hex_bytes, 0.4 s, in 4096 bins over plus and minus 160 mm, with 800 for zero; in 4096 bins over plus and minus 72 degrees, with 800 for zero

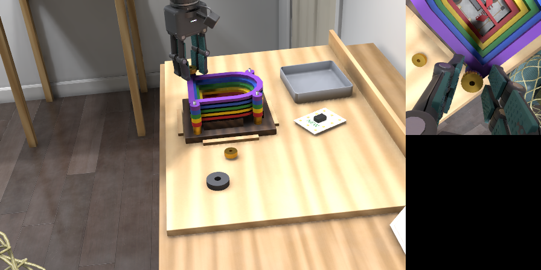R -69 518 1102, -1 100 0, -81 -1 -58, 36. Camera 640, -4 54 84, 100 8 0

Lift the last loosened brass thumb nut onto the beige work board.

8028047FD804804B28DDF
